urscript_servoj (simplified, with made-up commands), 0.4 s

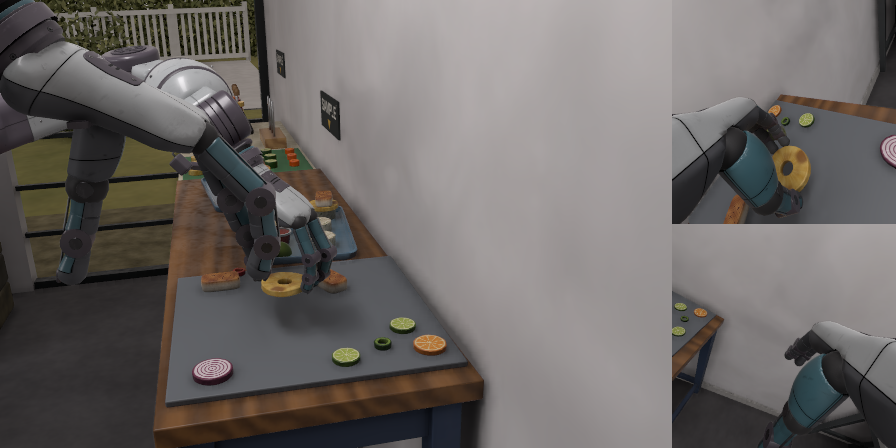R joints 115 73 -46 128 81 -98 50, 582 -329 312, 1 0 -100, 100 0 1, 119, tips 21 -14 152, 30 130 154, 6 130 155. L joints 136 54 -103 124 70 -58 49, 669 111 100, 0 0 -100, -88 48 1, 68, tips 21 -12 153, 34 -101 155, 9 -101 154. Torso joints 369. Camera 679 -805 496, 7 94 -33, 100 -9 -3
right: servoj([2.0071, 1.2691, -0.7962, 2.2297, 1.4181, -1.7122, 0.8642])
right: rq_move(0)
right: set_thumb([0.021, -0.014, 0.152])
right: set_index([0.030, 0.130, 0.154])
right: set_middle([0.006, 0.130, 0.155])
left: servoj([2.3805, 0.9501, -1.7957, 2.1657, 1.2136, -1.0087, 0.8538])
left: rq_move(109)
left: set_thumb([0.021, -0.012, 0.153])
left: set_index([0.034, -0.101, 0.155])
left: set_middle([0.009, -0.101, 0.154])
set_torso([0.369])

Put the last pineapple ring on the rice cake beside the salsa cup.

right: servoj([2.0147, 1.2654, -0.7930, 2.2273, 1.4210, -1.7192, 0.8642])
left: servoj([2.4670, 0.9689, -1.7931, 2.1805, 1.1827, -1.1954, 1.1290])
left: rq_move(116)
left: set_thumb([0.021, -0.015, 0.153])
left: set_index([0.034, -0.100, 0.155])
left: set_middle([0.009, -0.100, 0.154])
set_torso([0.366])
